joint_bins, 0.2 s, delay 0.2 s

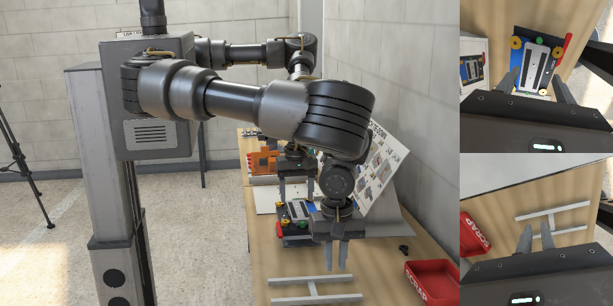R joints 87 40 -115 113 -65 -12 71, 440 -277 96, 0 0 -100, -100 0 0, 18. L joints 92 -2 -115 107 -65 -5 -73, 401 14 127, 0 0 -100, -100 -1 0, 67. Torso joints 853. Base. Camera 232 -1069 637, -1 95 -32, 100 -1 -6

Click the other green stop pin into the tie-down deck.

128 128 128 128 128 128 128 42 128 129 128 127 128 128 127 155 128 128 128 128
